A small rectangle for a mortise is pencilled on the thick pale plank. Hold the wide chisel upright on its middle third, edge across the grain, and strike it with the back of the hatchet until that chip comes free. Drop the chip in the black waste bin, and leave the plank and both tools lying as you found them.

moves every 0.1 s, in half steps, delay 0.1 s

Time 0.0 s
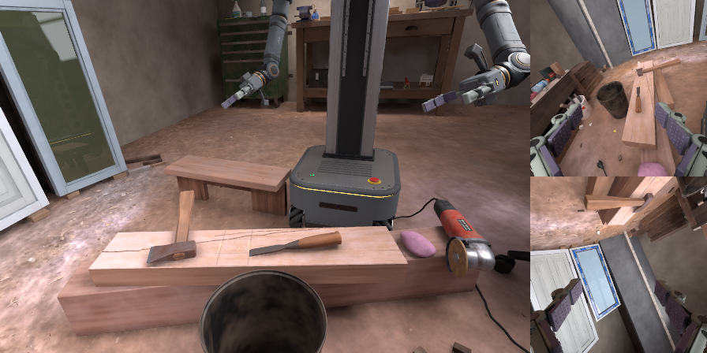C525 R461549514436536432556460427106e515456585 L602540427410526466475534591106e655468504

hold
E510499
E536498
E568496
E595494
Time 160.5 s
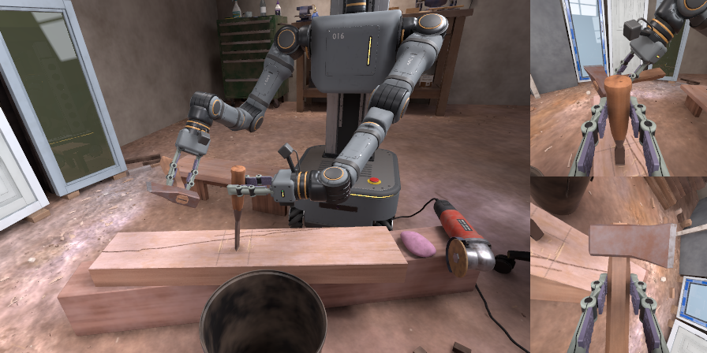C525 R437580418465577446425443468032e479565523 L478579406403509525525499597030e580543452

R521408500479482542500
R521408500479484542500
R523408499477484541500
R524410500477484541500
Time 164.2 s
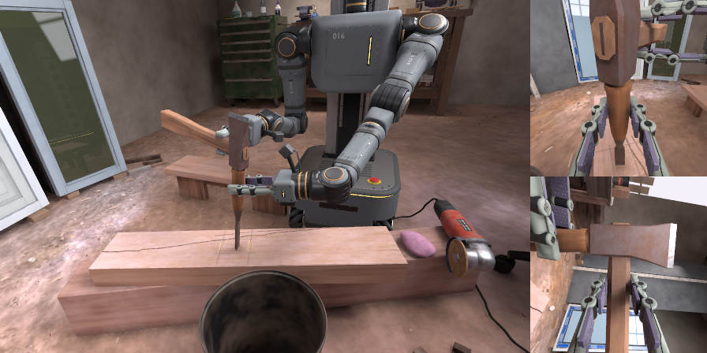C525 R470555418453496412511401498032e523578542 L478579406403508524524499597030e580543452

L501498502502500499507
hold
hold
hold
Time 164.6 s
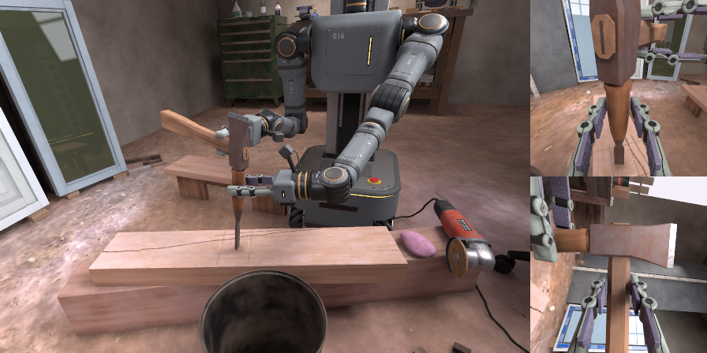C525 R470555418453496412511401498032e523578542 L478579407403509524524498597038e580543452

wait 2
R496504501
R491504502503500500500
R487504503502500499500
R485504505502500496500
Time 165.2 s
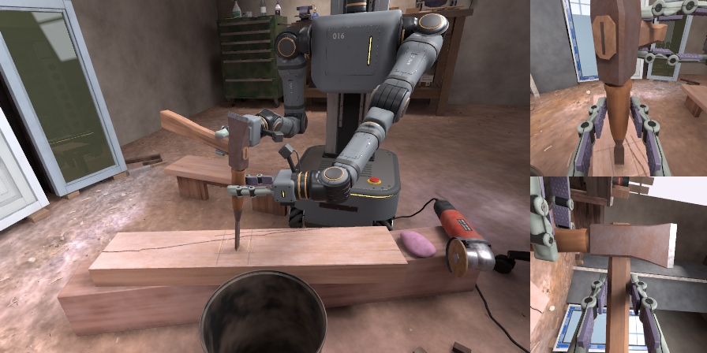C525 R470555418453496412511401498032e522578542 L478579406403509524524498597038e580543452

R485504505
R485504505502502499500
hold
hold
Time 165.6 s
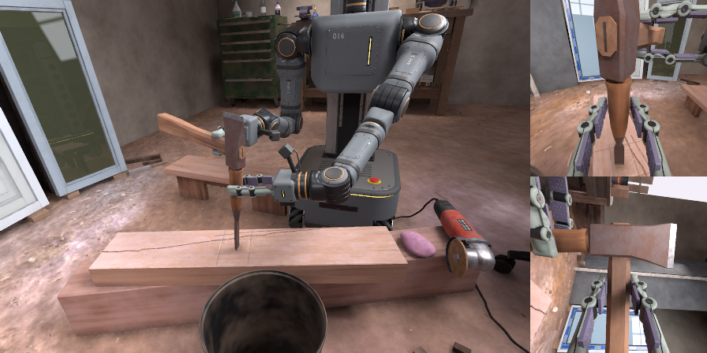C525 R467555419454497411508400499032e517578544 L478579406403509524524498597038e580543452

hold
L501496502500500500462
hold
R500502500
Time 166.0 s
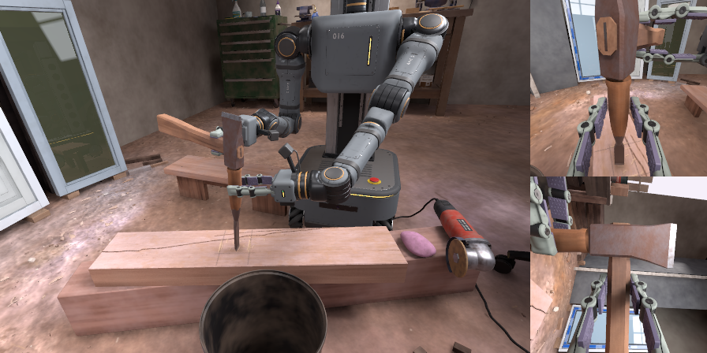C525 R467555419453497412507400500032e517578544 L478579406403509524524498597037e580543452

hold
hold
hold
hold
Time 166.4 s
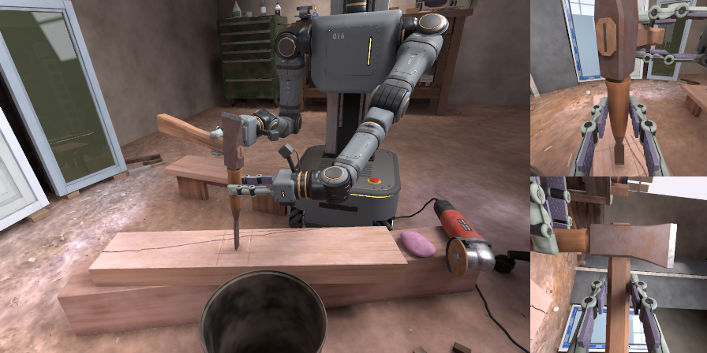C525 R467555419453497412507400499032e517578544 L478579406403509524524499597031e580543452

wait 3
R503464503495500497500 L501500502
R504422505486498491500
R509354508472496480500
R512302511459496472500
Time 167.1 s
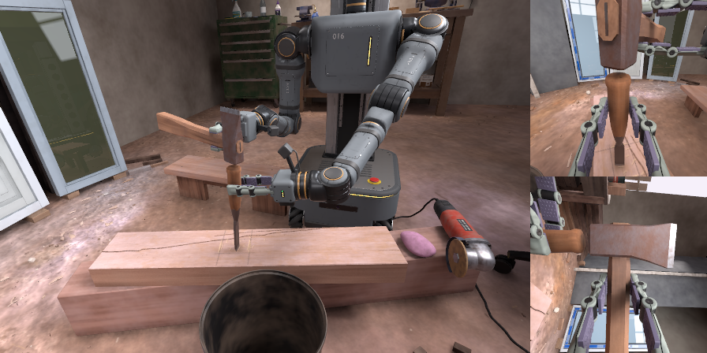C525 R467546419453495412502400504032e515578542 L478579406403509525524498597031e580543451

R516276512451496468500
R517272514451496468500
R515300514457496471500
R510364512470496481500
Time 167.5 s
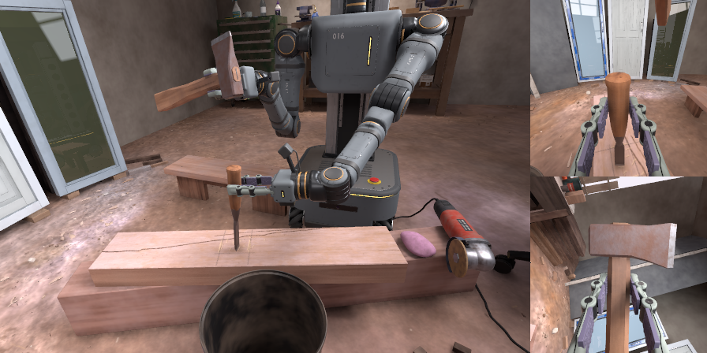C525 R469512421453482414483406529032e515578526 L478579406403508524524498597031e580543451

R500536506507500505500
R489718496546502529500
R481864482587506551500
R485884476598506555500
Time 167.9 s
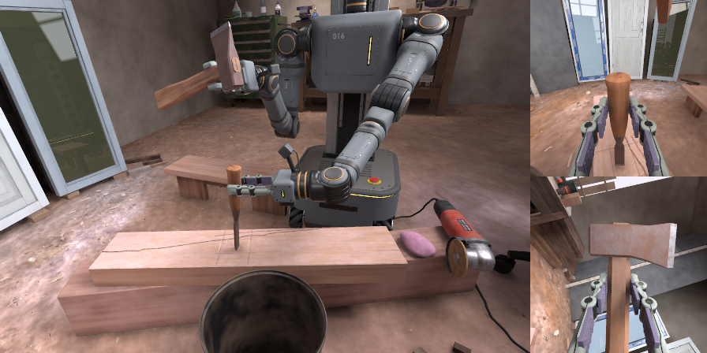C525 R468533420453491412493401513032e514578538 L478579406403509524524498597031e580543451

R496670495545502524500
R509412516476496484500
R512282526447494464500
R516228521437494464500
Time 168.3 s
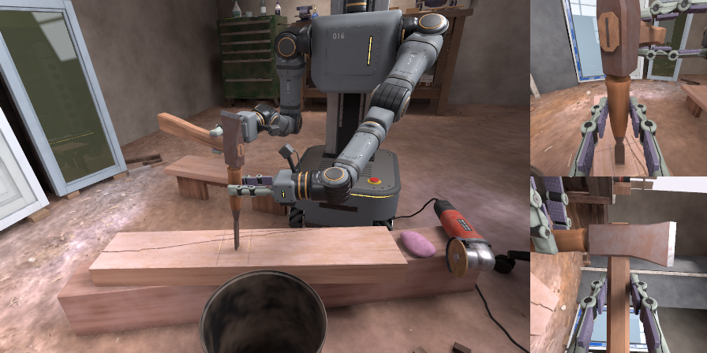C525 R467542420453496412496400507032e515578542 L478579406403509525524498597031e580542451

R515262514448496471500 L504500505
R512304508459496477500
R511344504467498484500
hold
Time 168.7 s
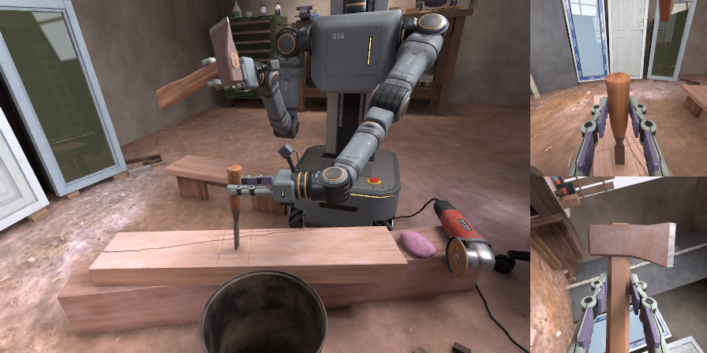C525 R469508422453482414480407531032e513577525 L478579406403509524524499597031e580543452

R499558498511500509500
R490718495546502529500
R481856482583506550500
R482890476601506558500
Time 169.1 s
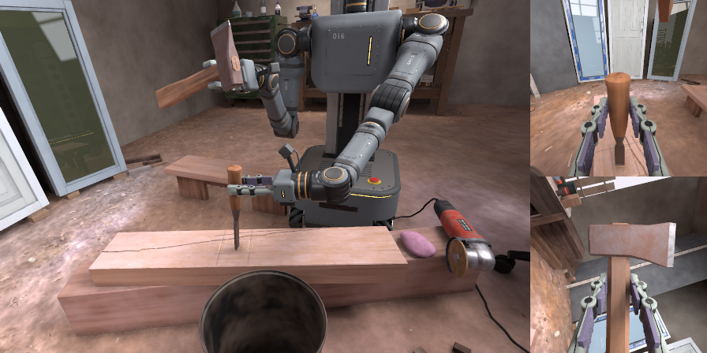C525 R468531420453491412492401514032e514578537 L478579406403509524524499597031e580543452

R495694491551504528500
R509434516481498487500
R508294527458496457500
R513226521437494464500
